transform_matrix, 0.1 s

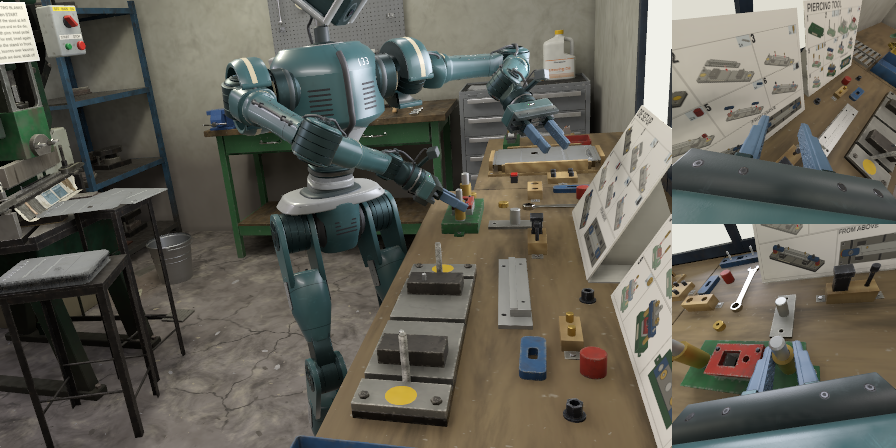R 265 222 68, 36 74 -57, 90 -44 0, 25. L 470 327 225, 81 -2 -58, -2 -100 0, 41. Base. Camera 1437 -571 502, -89 34 -31, 39 91 -12
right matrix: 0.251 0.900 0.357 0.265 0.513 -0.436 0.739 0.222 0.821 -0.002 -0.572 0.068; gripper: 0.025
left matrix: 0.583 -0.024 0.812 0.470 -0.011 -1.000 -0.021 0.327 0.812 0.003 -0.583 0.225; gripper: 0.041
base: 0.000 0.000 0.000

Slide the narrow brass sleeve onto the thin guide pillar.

right matrix: 0.252 0.900 0.356 0.265 0.514 -0.436 0.738 0.222 0.820 -0.003 -0.572 0.067; gripper: 0.038
left matrix: 0.583 -0.024 0.812 0.470 -0.011 -1.000 -0.022 0.327 0.812 0.004 -0.583 0.225
